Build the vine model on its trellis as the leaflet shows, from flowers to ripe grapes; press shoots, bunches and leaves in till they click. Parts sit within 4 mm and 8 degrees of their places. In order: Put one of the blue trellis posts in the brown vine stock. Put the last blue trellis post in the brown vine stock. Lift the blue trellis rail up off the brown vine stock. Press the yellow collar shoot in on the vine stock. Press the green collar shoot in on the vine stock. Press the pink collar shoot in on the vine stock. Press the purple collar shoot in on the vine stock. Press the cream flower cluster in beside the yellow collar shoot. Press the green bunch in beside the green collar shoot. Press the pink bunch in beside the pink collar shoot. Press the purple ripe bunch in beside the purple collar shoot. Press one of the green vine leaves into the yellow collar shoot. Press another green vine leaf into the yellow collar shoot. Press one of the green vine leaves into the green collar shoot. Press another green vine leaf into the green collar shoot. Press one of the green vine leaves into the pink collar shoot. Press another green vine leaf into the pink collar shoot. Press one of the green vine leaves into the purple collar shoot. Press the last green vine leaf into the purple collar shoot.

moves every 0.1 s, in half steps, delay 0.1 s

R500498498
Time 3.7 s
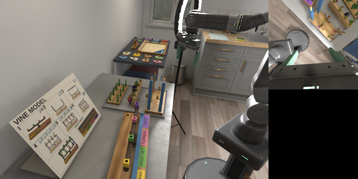C530 R578589489500600500441500581110e650514433

B504500497
R502500498 B515498488
B530496475
B544494464
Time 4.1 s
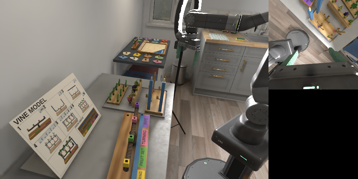C530 R576588490500600500444500583110e645514431

B554493457
B558492453
B558492453
B553492456
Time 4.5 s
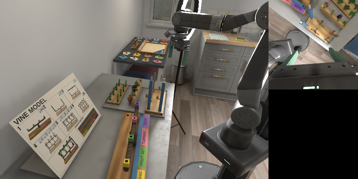C530 R561589492500600500456500590110e623514424

B545493463
B533495473
R504498499 B518498485
hold
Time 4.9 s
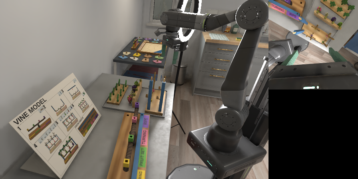C530 R553589494500600500463500593110e609514422

hold
hold
hold
hold
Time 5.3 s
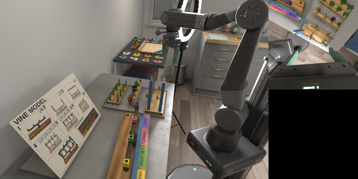C530 R554589494500600500463500593110e609514422

hold
hold
R499500492500504502460
R495502483501510506460
R488514463502522512460
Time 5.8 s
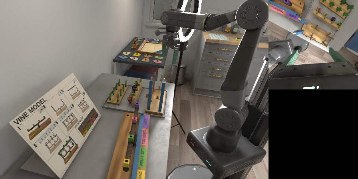C530 R553589493499600500465500594110e609514421

R483526446503532520460
R476538429502542526467
R473542421499550531500
R473542423497548531500
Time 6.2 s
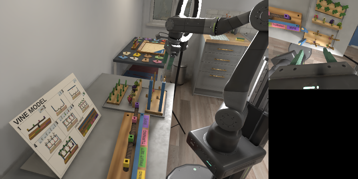C530 R548597479482598504496495600070e620514412

R477540433494542527500
R484544450495530521500
R489550467496518515500
R493544483497510509500
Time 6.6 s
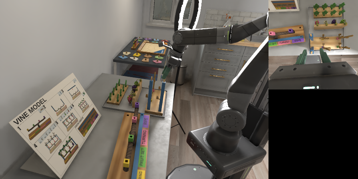C530 R545605469469595507519499598046e627514408

R497530494
R500514498
hold
hold
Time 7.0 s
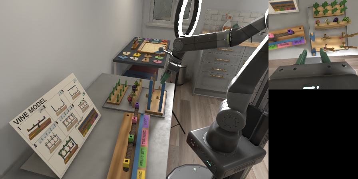C530 R544611468466594507522500598046e626514408

hold
R500516500
R500534502
R500554502
R500562500
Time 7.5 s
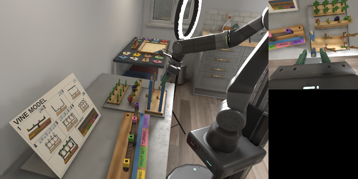C530 R544617468466594507522500598046e622514411

R500552498
R500534498
R502516498
hold
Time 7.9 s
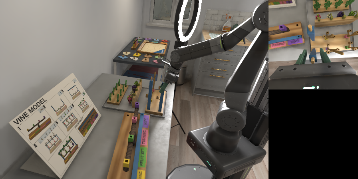C530 R544625468467594507522500598046e617514413

hold
R500500500500502500460
R500500500500502500460
R500500498500500500460
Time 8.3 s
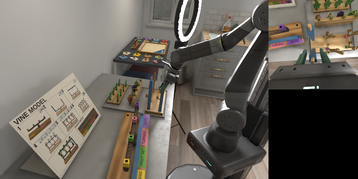C530 R544625468467594508523500597046e617514413

hold
hold
R500498500502500500473
hold
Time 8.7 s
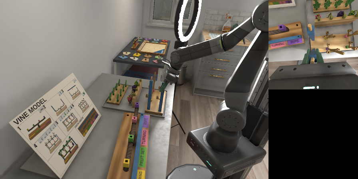C530 R544625468467594508522500597018e617514413

R500500500500500500500
hold
hold
hold
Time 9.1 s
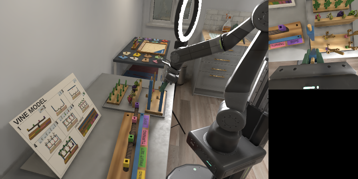C530 R544625468467594508522500597018e617514413

R500486498
R500472498
R502460498
R499454496
R490434485
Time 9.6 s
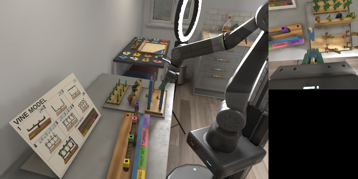C530 R544619468467594508522500597018e622514411

R477416469
R458418442500498500500
R440428417500496500500
R428436404
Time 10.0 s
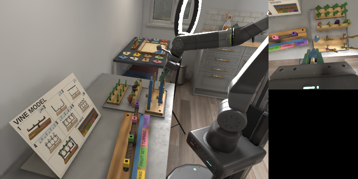C530 R539605462467594508522499598018e629514408

R425438401498496502500
R425440399
R426440396498496500500
R428448394
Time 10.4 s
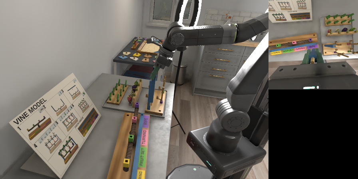C530 R522590438466594508520499598018e628514412

R429458390498496500500
R432470383
R436480379498496500500
R439494374
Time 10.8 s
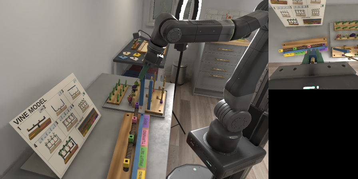C530 R507581415467594507518499598018e617514412

R443506374498496500500
R449518373
R455528374498496502500
R459538373
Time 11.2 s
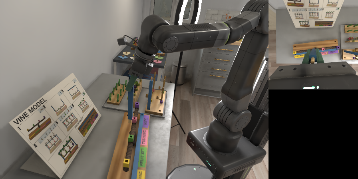C530 R496583388467594506516500599018e603515405

R463544374500496500500
R463550374500496500500
R466554378498496500500
R471570393498496500500
